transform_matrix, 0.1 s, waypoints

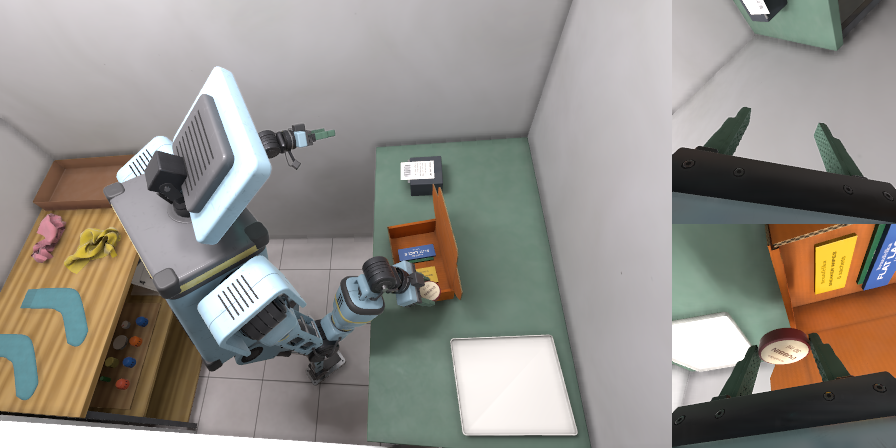R 404 -391 137, 48 -32 -82, 56 83 0, 60. L 530 213 231, 92 -21 -33, 0 84 -54, 79. Base. Camera 125 -663 1229, 18 49 -85, 77 -61 -19
right matrix: -0.679 0.556 0.479 0.404 0.456 0.831 -0.319 -0.391 -0.576 0.002 -0.818 0.137; gripper: 0.060
left matrix: -0.396 -0.001 0.918 0.530 -0.500 0.839 -0.215 0.213 -0.770 -0.544 -0.332 0.231; gripper: 0.079
base: 0.000 0.000 0.000

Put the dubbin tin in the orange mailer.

right matrix: -0.718 0.547 0.429 0.444 0.470 0.837 -0.281 -0.330 -0.513 0.000 -0.858 0.121; gripper: 0.057
left matrix: -0.399 0.001 0.917 0.531 -0.501 0.837 -0.219 0.213 -0.768 -0.547 -0.333 0.231
